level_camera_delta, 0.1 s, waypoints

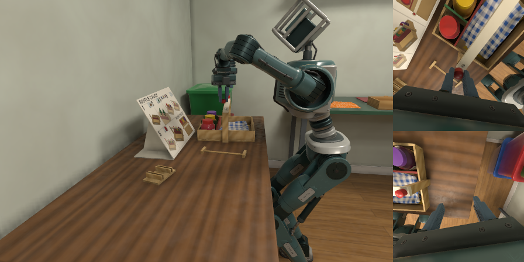R 216 217 1707, -2 100 -1, -12 0 99, 68. L 125 225 1230, -1 100 1, 98 1 19, 21. Base. Camera 1248, -1 30 96, 100 3 0

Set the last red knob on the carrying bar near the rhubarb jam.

R500500500500499500500 L515496505500499499480 B500500500
